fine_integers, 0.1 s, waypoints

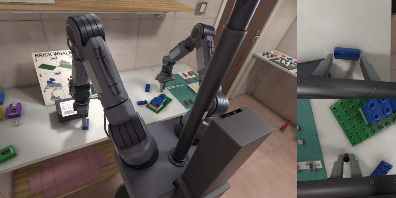R 514 -277 835, 0 0 -100, 0 100 0, 13. L 393 292 848, 0 0 -100, -96 27 0, 60. Base. Camera -280 375 1551, 64 -44 -63, -47 -87 13
51438,-27665,83472,-62,31400,-21,1321,39256,29245,84762,18909,-25073,29,6046,0,0,0

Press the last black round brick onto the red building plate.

51445,-27727,83006,-127,31380,-10,1321,39204,29322,84802,18867,-25119,11,6123,7,-24,0
